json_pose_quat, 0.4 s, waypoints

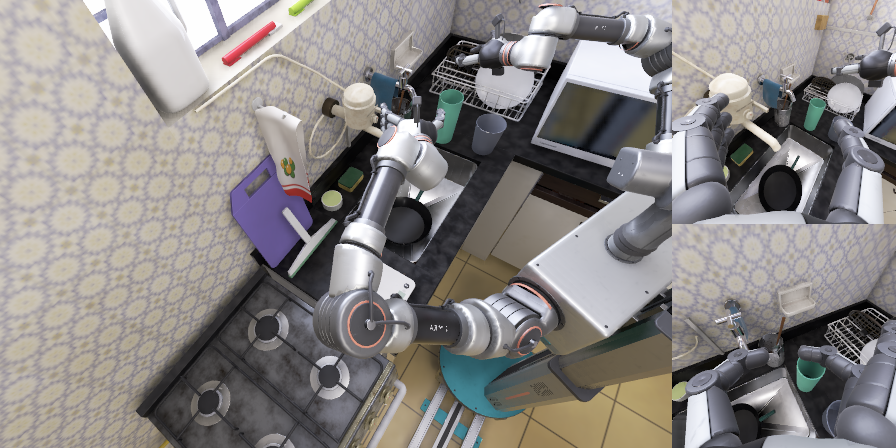R 709 -206 442, 91 0 -42, 0 -100 1, 30, tips 0 -25 129, 23 102 129, 0 23 131, -23 102 129. L 558 132 489, 79 -55 -26, -57 -82 0, 121, tips 0 70 145, 23 -69 147, 0 -69 147, -23 -69 147. Base. Camera 62 607 1070, 49 -22 -84, -53 -84 -9
{"right": {"position": [0.709, -0.206, 0.442], "rotation": [0.004, 0.843, 0.002, 0.538], "gripper": 0.030, "thumb": [0.000, -0.025, 0.129], "index": [0.023, 0.102, 0.129], "middle": [0.000, 0.023, 0.131], "ring": [-0.023, 0.102, 0.129]}, "left": {"position": [0.558, 0.132, 0.489], "rotation": [0.184, 0.758, -0.237, 0.579], "gripper": 0.121, "thumb": [0.000, 0.070, 0.145], "index": [0.023, -0.069, 0.147], "middle": [0.000, -0.069, 0.147], "ring": [-0.023, -0.069, 0.147]}, "base": [0.000, 0.000, 0.000]}

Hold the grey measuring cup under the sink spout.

{"right": {"index": [0.023, 0.102, 0.130]}, "left": {"position": [0.558, 0.097, 0.461], "rotation": [0.198, 0.753, -0.256, 0.572], "thumb": [0.000, 0.071, 0.145]}}
